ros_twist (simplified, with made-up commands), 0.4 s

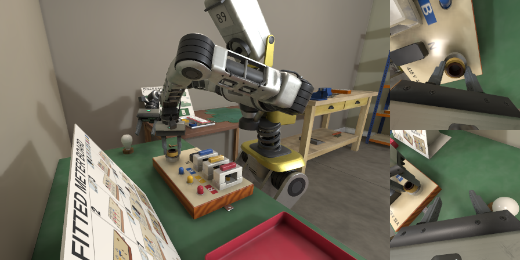R 456 -196 918, 32 65 -69, 90 -45 0, 66. L 359 -41 876, 0 1 -100, 96 -29 -1, 46. Base. Camera 462 669 1183, -26 -92 -29, -96 28 -2

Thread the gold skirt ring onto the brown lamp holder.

right_twist: {linear: {x: 0.000, y: 0.000, z: 0.000}, angular: {x: 0.00, y: 0.00, z: 0.00}}
right_gripper: {position: 0.066}
left_twist: {linear: {x: -0.001, y: -0.001, z: -0.007}, angular: {x: 0.00, y: 0.00, z: -0.48}}
left_gripper: {position: 0.036}
cmd_vel: {linear: {x: 0.000, y: 0.000}, angular: {z: 0.000}}
